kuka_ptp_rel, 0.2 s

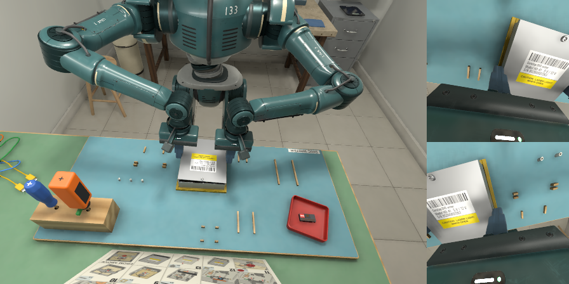R joints 94 24 -112 107 -94 75 -98, 401 -81 81, 2 -8 -100, 1 -100 8, 0. L joints 73 33 -89 109 -106 84 -103, 402 86 70, 2 -4 -100, 2 -100 4, 0. Torso joints 402. Base. Camera 827 26 662, -64 1 -77, -4 100 4

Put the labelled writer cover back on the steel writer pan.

R: PTP_REL {A1 -0.29, A2 0.62, A3 -0.18, A4 0.39, A5 -0.76, A6 -0.73, A7 0.36}
R: GRIP(0.2)
L: PTP_REL {A1 0.32, A2 -0.99, A3 -0.33, A4 -0.56, A5 0.07, A6 0.87, A7 0.23}
